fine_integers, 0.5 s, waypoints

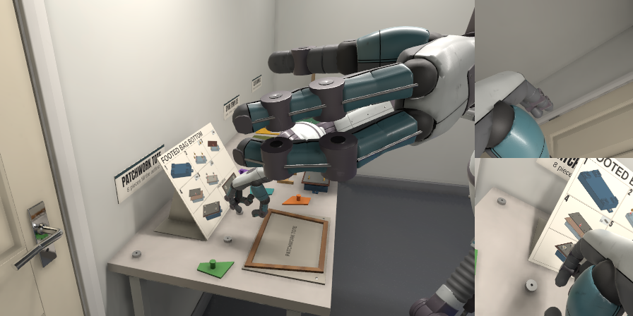R 706 -246 104, 0 0 -100, 72 -69 0, 19, tips 24 31 133, 25 86 135, 8 54 93. L 840 366 587, 89 -45 -9, -43 -88 19, 119, tips 21 14 152, 30 -130 154, 6 -130 154. Base. Camera 931 627 636, -20 -91 -36, -97 22 -1
70570,-24607,10359,-28859,-12373,-1,1860,2421,3114,13329,2546,8589,13523,818,5440,9292,83966,36579,58723,20216,-2794,17617,11900,2142,1353,15194,2994,-12963,15359,579,-13014,15447,0,0,0

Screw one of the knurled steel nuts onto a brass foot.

70524,-24604,10398,-28860,-12374,-13,1838,2453,3149,13283,2540,8582,13535,865,5440,9300,83896,36586,58767,20202,-2798,17628,11900,2134,1348,15194,2994,-12955,15362,577,-13005,15450,5455,7889,-18
